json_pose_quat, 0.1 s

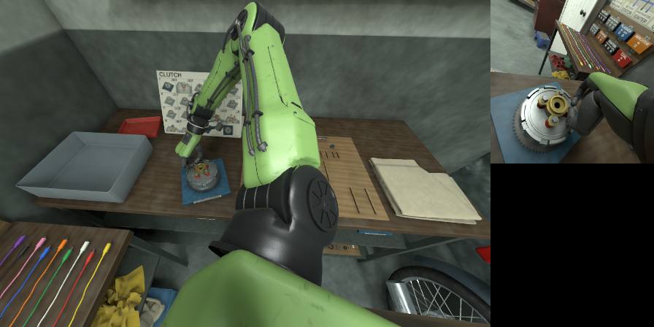R 425 -347 95, -2 5 -100, 30 95 4, 0, tips 18 36 106, 19 56 108, 6 45 63, -10 42 56. Base. Head -66 52. Camera 80 -69 610, 25 -56 -79, -91 -41 0
{"arm": {"position": [0.425, -0.347, 0.095], "rotation": [0.014, -0.150, -0.988, -0.021], "gripper": 0.000, "thumb": [0.018, 0.036, 0.106], "index": [0.019, 0.056, 0.108], "middle": [0.006, 0.045, 0.063], "ring": [-0.010, 0.042, 0.056]}, "base": [0.000, 0.000, 0.000], "head": [-1.153, 0.909]}

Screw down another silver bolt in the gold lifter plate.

{"arm": {"position": [0.426, -0.348, 0.095], "rotation": [0.028, -0.218, -0.975, -0.038], "thumb": [0.019, 0.043, 0.103], "index": [0.021, 0.048, 0.104], "middle": [0.006, 0.045, 0.062]}}
